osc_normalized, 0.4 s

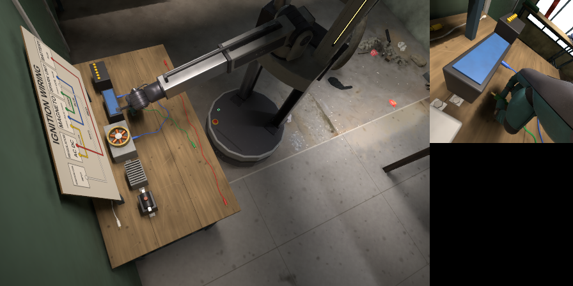R 740 -333 852, 14 9 -99, -42 -90 -14, 0, tips 18 38 104, 19 57 103, 7 33 70, -8 29 64, -17 31 56. Base. Camera 1075 289 2019, -39 -18 -91, -66 74 14

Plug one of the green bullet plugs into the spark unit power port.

[0.011, -0.006, 0.001, 0.000, 0.000, 0.000, 1.00, 0.000, 0.000, 0.000, 0.000, 0.000, 0.000, 0.000, 0.000, 0.000, 0.000, 0.000, 0.000, 0.000, 0.000, 0.000, 0.000, 0.000, 0.000]
